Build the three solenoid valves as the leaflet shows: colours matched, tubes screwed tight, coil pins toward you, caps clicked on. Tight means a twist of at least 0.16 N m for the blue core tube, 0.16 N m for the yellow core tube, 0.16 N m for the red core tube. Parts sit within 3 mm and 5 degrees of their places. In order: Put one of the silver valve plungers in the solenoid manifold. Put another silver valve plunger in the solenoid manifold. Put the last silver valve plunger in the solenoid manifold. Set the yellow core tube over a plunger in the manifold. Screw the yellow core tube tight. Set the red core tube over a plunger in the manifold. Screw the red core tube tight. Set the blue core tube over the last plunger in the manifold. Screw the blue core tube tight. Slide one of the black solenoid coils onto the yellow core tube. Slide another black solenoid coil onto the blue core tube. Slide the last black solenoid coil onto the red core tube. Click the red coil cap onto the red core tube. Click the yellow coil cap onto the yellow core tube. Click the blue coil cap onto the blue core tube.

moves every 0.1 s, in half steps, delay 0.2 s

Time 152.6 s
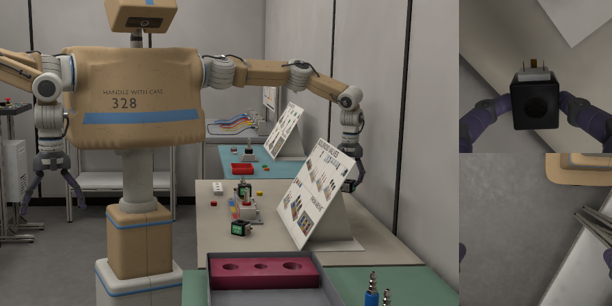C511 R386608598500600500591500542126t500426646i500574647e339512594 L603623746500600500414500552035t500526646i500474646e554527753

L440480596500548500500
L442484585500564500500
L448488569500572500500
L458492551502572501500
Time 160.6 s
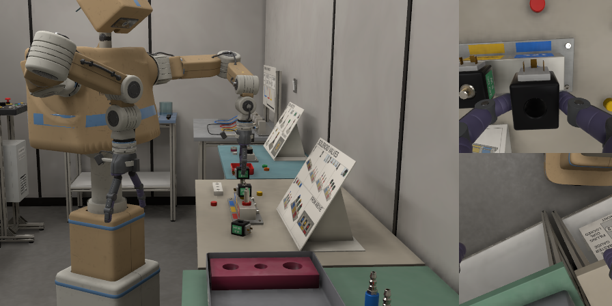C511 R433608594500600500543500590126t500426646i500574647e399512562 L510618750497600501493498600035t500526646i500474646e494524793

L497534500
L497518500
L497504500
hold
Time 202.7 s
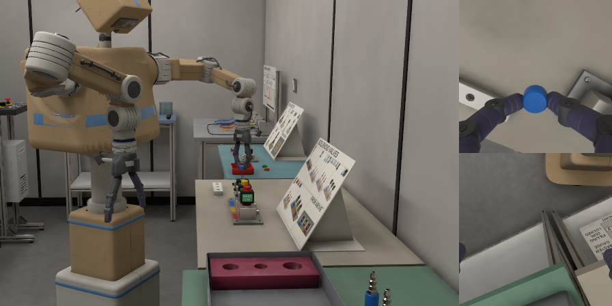C511 R432608594500600500543500590126t500426646i500574647e399512562 L510618780501600500556500417017t500517645i500483646e475528814

L494466394e562478438
L495472405e558466436
L496488422e548472441
L496504441
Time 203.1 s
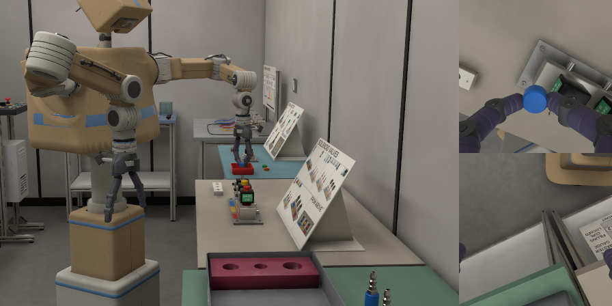C511 R433608594500600500543500590126t500426646i500574647e399512562 L510611758500600500556500417017t500517645i500483646e487524803

L496520465
L497526482
L497518495
hold
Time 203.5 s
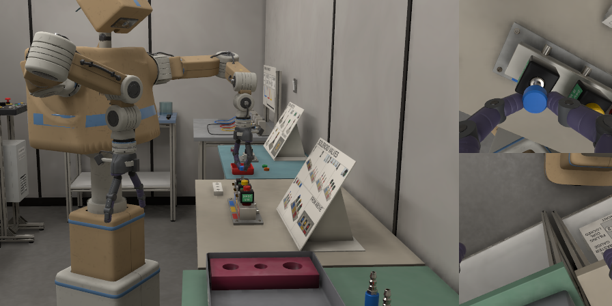C511 R432608594500600500543500590126t500426646i500574647e399512562 L509615750500600500556500417017t500517645i500483646e493524795

L497498500
hold
hold
hold
L497498503
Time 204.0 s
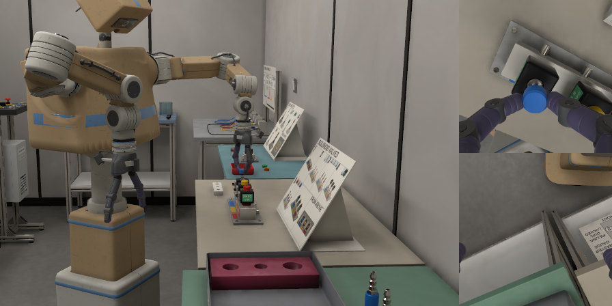C511 R432608594500600500543500590126t500426646i500574647e399512562 L509616749500600500556500417017t500517645i500483646e493524795

hold
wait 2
L497506500
L497514500499500502500
L497520500
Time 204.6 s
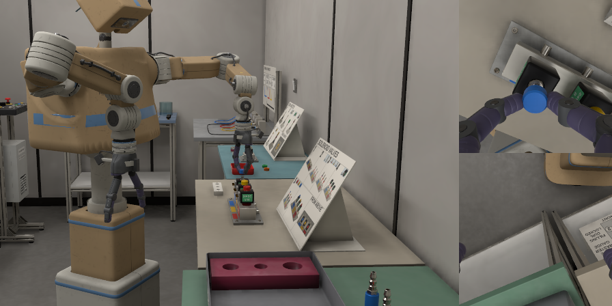C511 R432608594500600500543500590126t500426646i500574647e399512562 L509616750500600500556500417017t500517645i500483646e493525795

L497520500500500500500
L497512500
hold
hold
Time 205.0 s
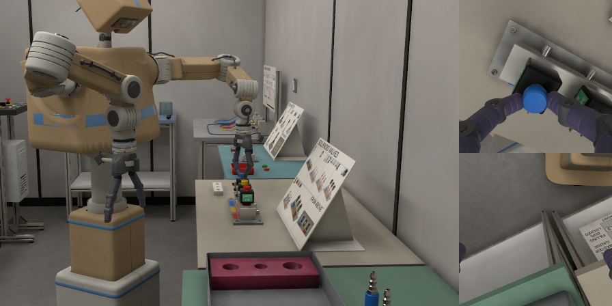C511 R432608594500600500543500590126t500426646i500574647e399512562 L509621750499600500556500417017t500517645i500483646e493526794

L499498502
hold
Lt500489496i500516494
L497498500t500496499i500506499
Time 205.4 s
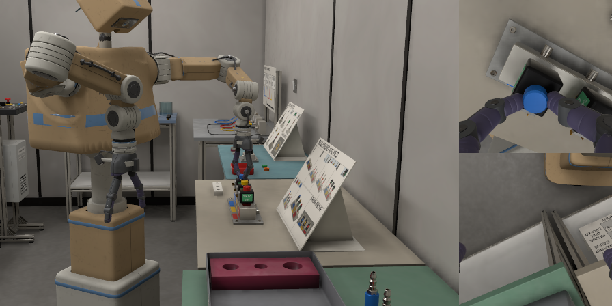C511 R432608594500600500543500590126t500426646i500574647e399512562 L509621750499600500556500417017t500517645i500483646e493527794

L497500500t500501500i500499500
Lt500503500i500497500
L497496500t500505500i500495500
L497494500t500506500i500494500
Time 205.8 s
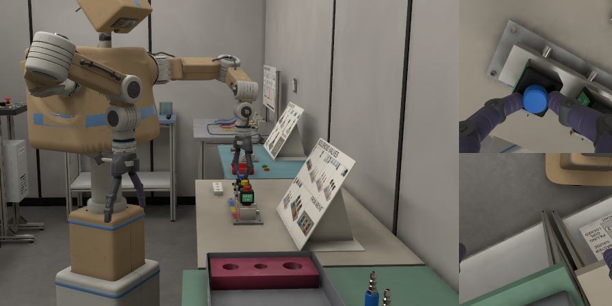C511 R432608594500600500543500590126t500426646i500574647e399512562 L509621750499600500556500417020t500519646i500482646e493527794

L500492500
L500494500501500498500t500502500
hold
hold
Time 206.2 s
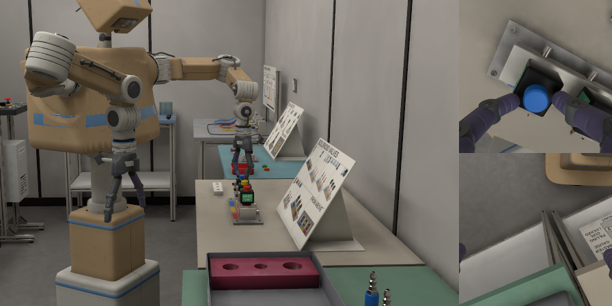C511 R432608594500600500543500590126t500426646i500574647e399512562 L510620750499600500556500417032t500525646i500476646e493526794

L497496500t500495500i500504500
L497496500498500499500
L497496500t500495500
Lt500495500i500504500
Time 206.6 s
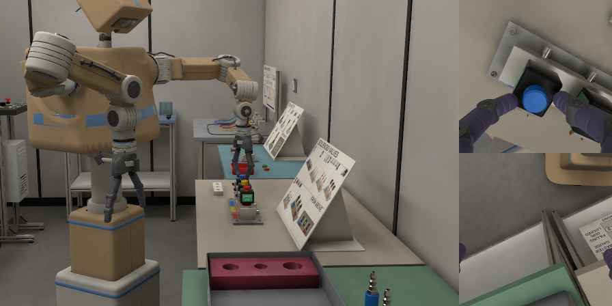C511 R432608594500600500543500590126t500426646i500574647e399512562 L510620750500600500556500417029t500523646i500477646e493526794

Lt500495500i500504500
Lt500501500
Lt500494498i500507498
Lt500481492i500525489
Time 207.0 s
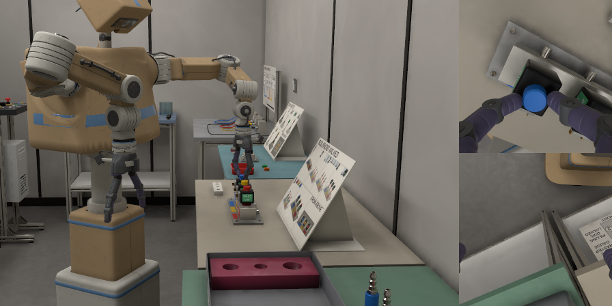C511 R432608594500600500543500590126t500426646i500574647e399512562 L510620750500600500556499417021t500518646i500481646e493526794

L497502500t500470484i500539477
L497508500t500468481i500543471
L496510502t500468482i500543472
L496512502
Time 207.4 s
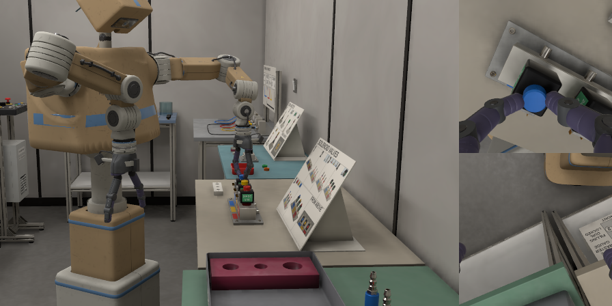C511 R432608594500600500543500590126t500426646i500574647e399512562 L510621750500600500556499417017t500516645i500483645e493527794

L496512502
hold
hold
hold
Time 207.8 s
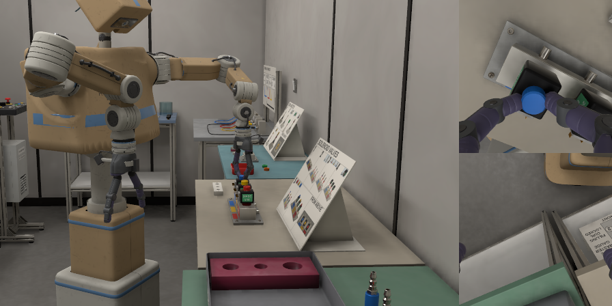C511 R432608594500600500543500590126t500426646i500574647e399512562 L510621749501600500556499417016t500515645i500482645e493527794

L495502503
L495496503
L496490502
L496488502
L496488502
hold
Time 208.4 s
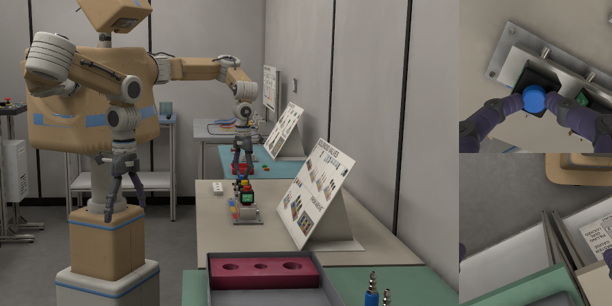C511 R433608594500600500543500590126t500426646i500574647e399512562 L510621749500600500556500417016t500516645i500483645e493527794

hold
L496492502t500483492i500524489
Lt500499500i500501500
Lt500502500i500498500
L497488500t500503500i500496500
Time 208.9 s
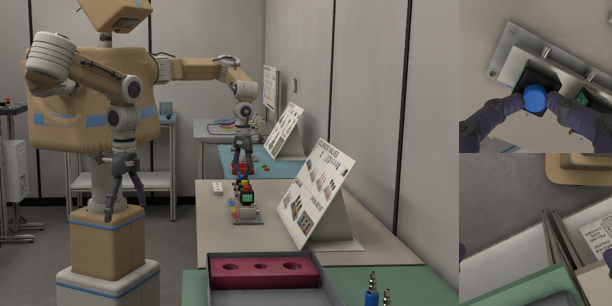C511 R433608594500600500543500590126t500426646i500574647e399512562 L509620750500600500556499417018t500518646i500483646e493527795

L499476502t500510499i500489500
L500464503t500522499i500481501
L502456513t500517500
L508456528
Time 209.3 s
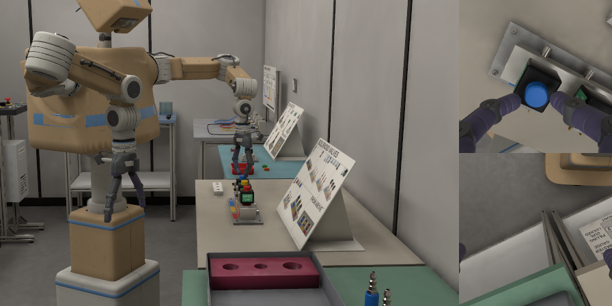C511 R432608594500600500543500590126t500426646i500574647e399512562 L509616750500600500556499417040t500529646i500473646e492525796

L516462548e478474528
L521470564e473478535
L527474576
L527478582
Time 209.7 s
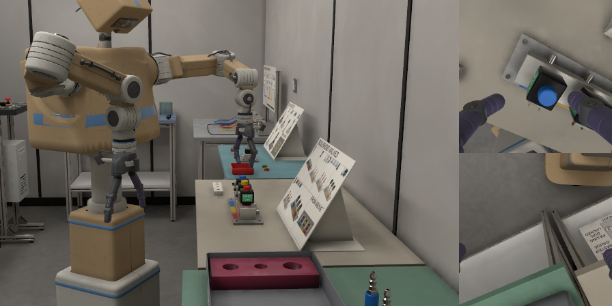C511 R432608594500600500543500590126t500426646i500574647e399512562 L513609759501600499556499417059t500539646i500463647e487521802

L525484575
L521488564
L516492548
L512496535
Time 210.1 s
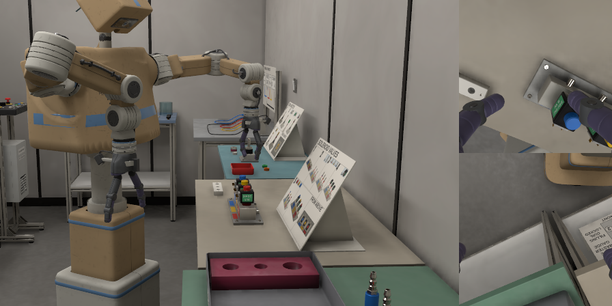C511 R432608594500600500543500590126t500426646i500574647e399512562 L518606775500600499556499417060t500539646i500462647e481522809

L506496518
hold
hold
L496498499
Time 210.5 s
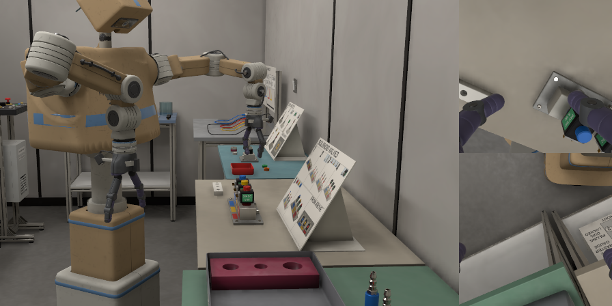C511 R433608594500600500543500590126t500426646i500574647e399512562 L520605780500600499556499417060t500539646i500462647e479522810

hold
hold
hold
hold
hold
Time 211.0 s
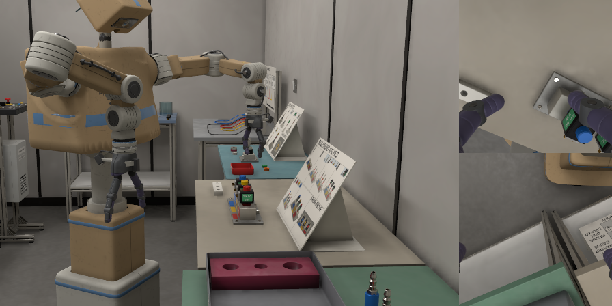C511 R432608594500600500543500590126t500426646i500574647e399512562 L520606780500600500556500417060t500539646i500462647e479523810

hold
hold
hold
hold
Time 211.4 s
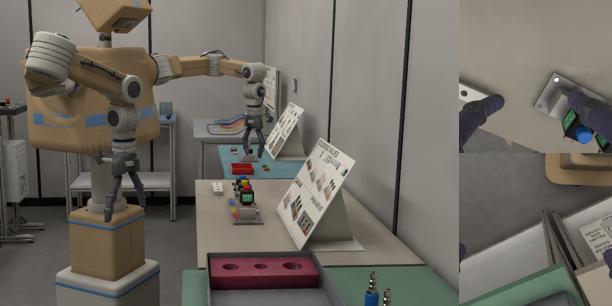C511 R432608594500600500543500590126t500426646i500574647e399512562 L520606780500600500556500417060t500539646i500462647e479523810

done
